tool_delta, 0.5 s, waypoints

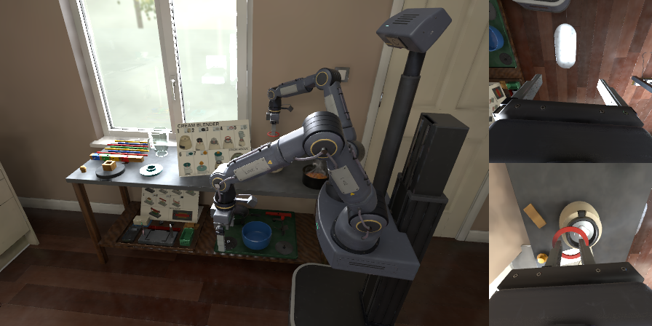R 166 598 1462, 0 100 0, -6 0 -100, 32. L -60 651 694, 0 100 0, -19 0 -98, 110. Base. Camera 811, 0 48 88, 100 0 0

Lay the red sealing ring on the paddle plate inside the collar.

R492531525499500500503 L500500500500500500500 B500500500
